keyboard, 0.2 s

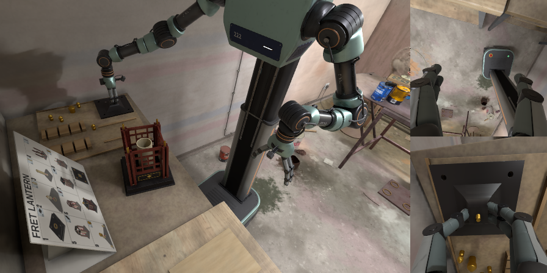R -431 760 1088, 1 100 0, 52 0 -86, 29, tips 0 -24 145, 12 22 146, -12 22 146. L 305 614 543, 0 100 0, -70 0 71, 126, tips 0 75 145, 12 -74 147, -12 -74 147. Base. Camera 1669, 7 67 74, 99 -11 0

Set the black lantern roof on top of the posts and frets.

R> r2 s1 x16 thumb 0 4 -2 index 0 -3 -1 middle 0 -3 -1
